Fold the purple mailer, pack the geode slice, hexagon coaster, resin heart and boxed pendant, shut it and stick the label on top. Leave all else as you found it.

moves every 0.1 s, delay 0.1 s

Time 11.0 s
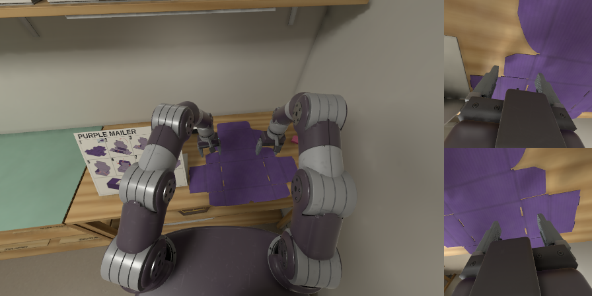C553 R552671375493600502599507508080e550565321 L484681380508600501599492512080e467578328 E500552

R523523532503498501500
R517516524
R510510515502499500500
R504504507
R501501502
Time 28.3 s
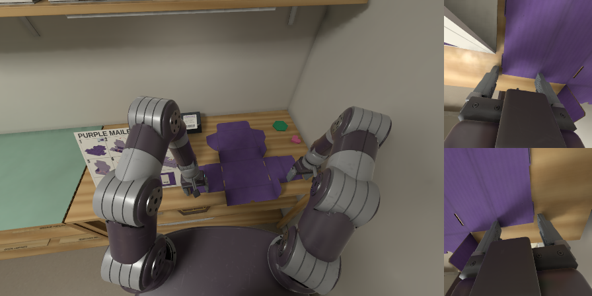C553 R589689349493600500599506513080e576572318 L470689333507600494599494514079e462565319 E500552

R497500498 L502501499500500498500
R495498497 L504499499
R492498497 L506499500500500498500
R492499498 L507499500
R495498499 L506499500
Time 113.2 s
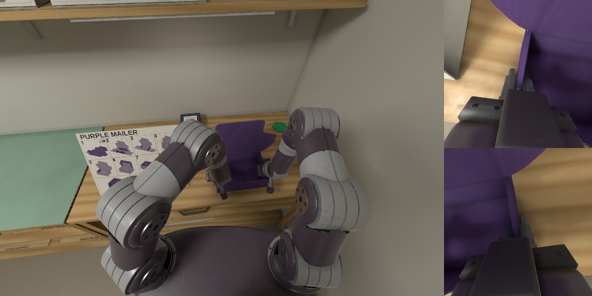C553 R547688363496585553599495514015e549572319 L490687355488585552599505515015e484572307 E500552

L498512501
L498512501
L498512501
L498512501
hold
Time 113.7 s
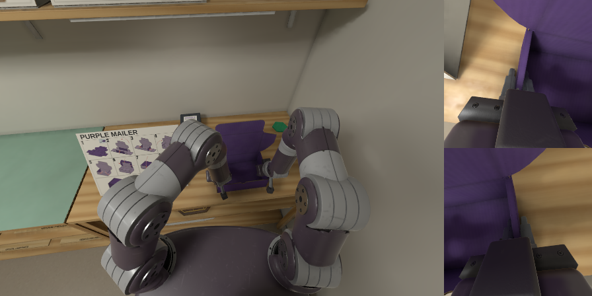C553 R547688363496585553599495514015e549572319 L490687355488585551599504515015e484573308 E500552

hold
hold
L498510501501500503508
hold
hold
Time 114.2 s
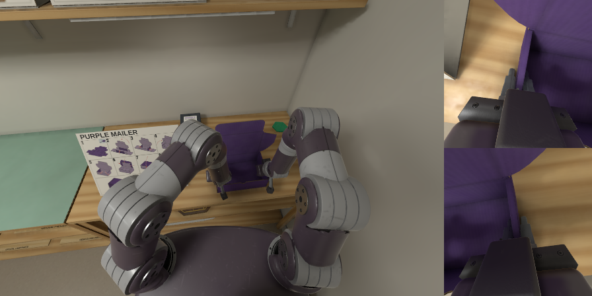C553 R547688363496585553599495514015e549571319 L490688355488585551599505515016e484573308 E500552

hold
L498510501
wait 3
L499510501
L499510502502500502510
L500510502
hold
L501510502
hold
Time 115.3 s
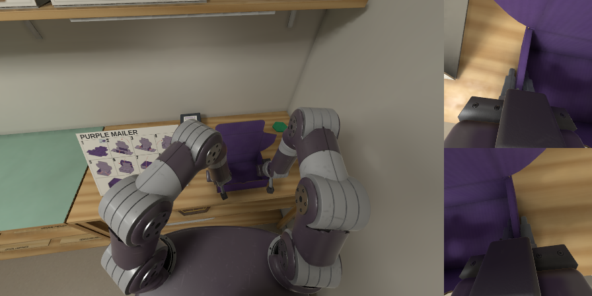C553 R547688363496585553599495514015e549572319 L490688355489586550599505514016e485573308 E500552

L501509502503499502494
hold
L500506502
L500504502
hold
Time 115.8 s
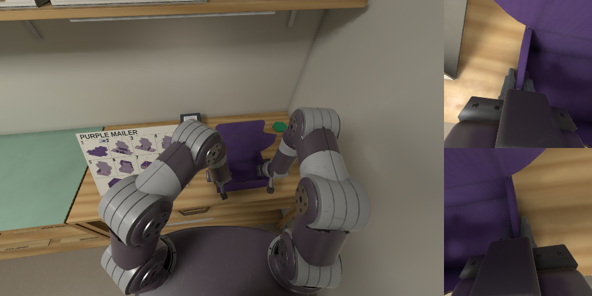C553 R547688362496585553599495514015e549571318 L490688354489586550599505514017e485573308 E500552

L500504502503499502500
L500505502
hold
R501505501502500499510 L500504502502499501503
R501501503502500499505 L500499502
R501496504502500499507 L499495502502499501512
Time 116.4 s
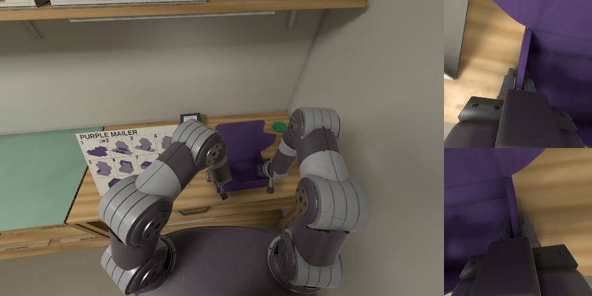C553 R547688362496585553599495514025e549571318 L490688354488586550599505514020e485573308 E500552

R500496504 L499495501
L499497500
hold
L500499499501500500500
hold
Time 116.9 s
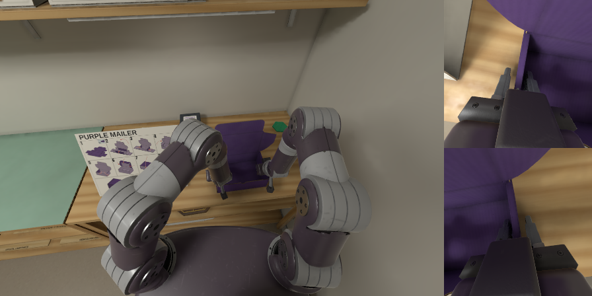C553 R547687363497584554599494514032e548571317 L490686354487585551599506515032e484572306 E500552

hold
L499500499
hold
R500499499 L499499499
R500494499e500495500 L499494499e500496500
R499486499e500487501 L500487499e500488500
R499479499e500481500 L500480499e500481500
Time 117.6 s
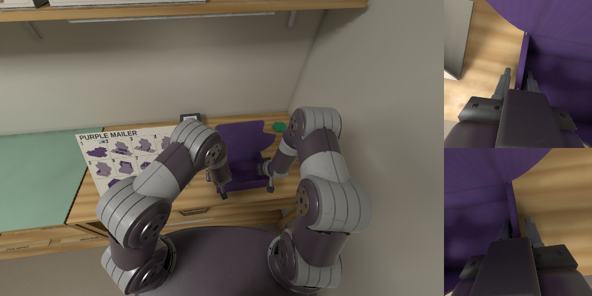C553 R547686363497584554599494514032e548571316 L490686354487585552599506515032e484572306 E500552

R499476499e500478499 L499476499e499477500
R500475499e500477499 L499475499e499476500
R499479499e500480501 L499479499e500480501
R499486499e500486504 L500486499e502486502
L500494500
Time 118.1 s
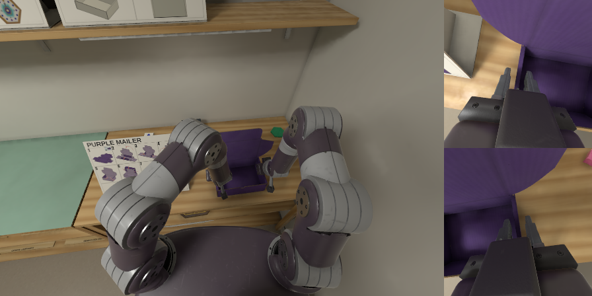C553 R547686363497584554599494514032e548571316 L490685354487585552599506515032e484572306 E500552

hold
hold
hold
hold
R500495499 L499495499
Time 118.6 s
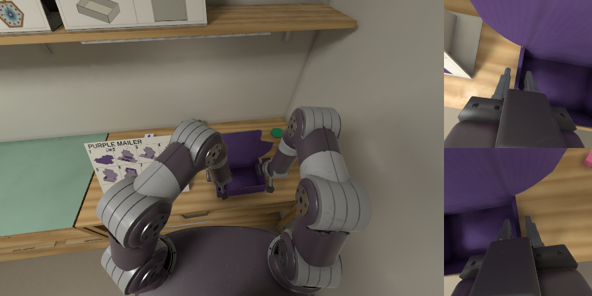C553 R547686363497584554599494514032e548570317 L490686354487585552599506515032e484572306 E500552

R500491500 L499491499
R499490500 L499490499
R500491498499501500540 L499492499
R504493492495505499540 L500495499499501497500
R508495486492509499540 L502498499499502494500
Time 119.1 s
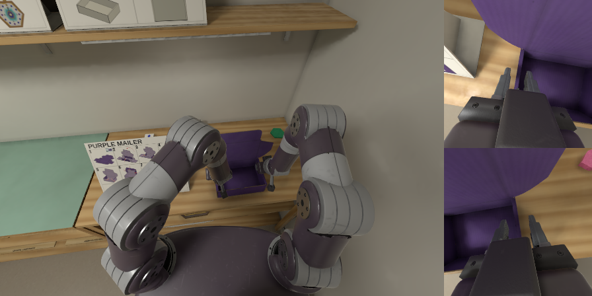C553 R548683362498585553599494513061e548567315 L490682354488585552599505515032e483569305 E500552

R512496476489510501522 L503500499498504491500
R516495468487511502500 L503500498496505488500
R519493463487511502500 L504499497495506486500
R520492460487511502500 L504499497496506486500
R521492459487512502500 L503499498497505489500
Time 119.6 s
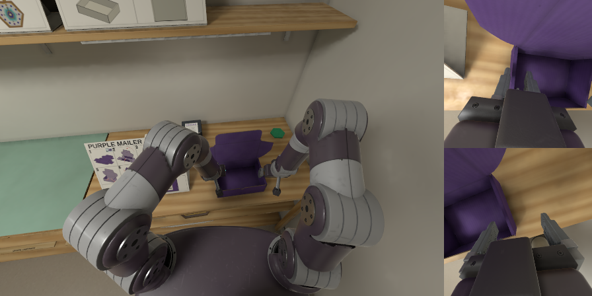C553 R556680347504594533600498494094e550560309 L492682354510588547599485506032e473569301 E500552

R522492459487512502500 L499500497497503493540
R521493461487511503500e513490485 L492499495495500498540
R518494465487511504500e513495486 L485498492494497501540
R515496472487512504500 L475497488493495503522
R510497480488511504500 L465496484493495505500
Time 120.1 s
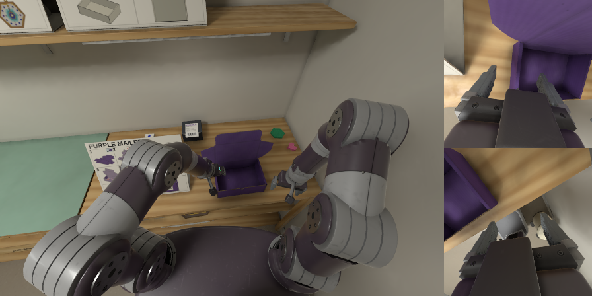C553 R566676327502599510596500473094e557554300 L487682352516591539598479507094e464573294 E500552

R505498488492506502500 L457496481493495505500
L453496478493495505500
L451495477493495505500
R499499499 L451495477492495505500
L451496477492495505500
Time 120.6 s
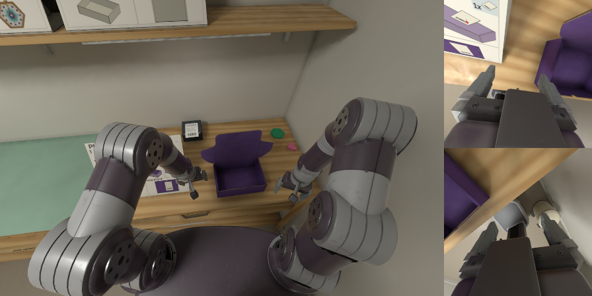C553 R568676323500600500594500466094e560554300 L464679341506596527598489518094e457563296 E500552

L451497477492495504500
L452497477491495503500
L452497477491495502500
L454498476492496502500
L459497478492496501500
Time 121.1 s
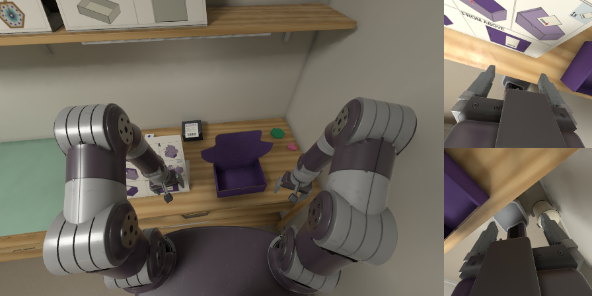C553 R568676323500600500594500466094e560554300 L439677330499599512596497528094e445555299 E500552

L469497484491495500500
L480498489492495499500
L491499494
L497499498
L500499499499500501500
